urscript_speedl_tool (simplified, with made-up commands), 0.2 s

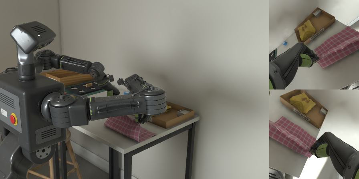R 32 649 1511, -17 98 -7, 70 17 70, 0, tips 14 37 125, 19 50 125, 3 48 125, -13 47 122, -28 49 109. L -109 646 1671, -7 99 -14, -74 -15 -65, 0, tips 15 -45 123, 24 -47 125, 3 -48 125, -12 -47 122, -27 -49 110. Base. Camera 753, 1 31 95, 100 -2 0

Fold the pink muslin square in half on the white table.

right: speedl(in_tool([-0.009, 0.057, 0.034, 0.04, 0.00, 0.00]), a=5)
right: rq_move(255)
right: set_thumb([0.000, 0.000, 0.000])
right: set_index([0.000, 0.000, 0.000])
right: set_middle([0.000, 0.000, 0.000])
right: set_ring([0.000, 0.000, 0.000])
right: set_little([0.000, 0.000, 0.000])
left: speedl(in_tool([0.006, -0.062, 0.041, -0.07, -0.04, 0.03]), a=5)
left: rq_move(255)
left: set_thumb([0.000, 0.000, 0.000])
left: set_index([0.000, 0.000, 0.000])
left: set_middle([0.000, 0.000, 0.000])
left: set_ring([0.000, 0.000, 0.000])
left: set_little([0.000, 0.000, 0.000])
set_base([0.000, 0.000, 0.00])
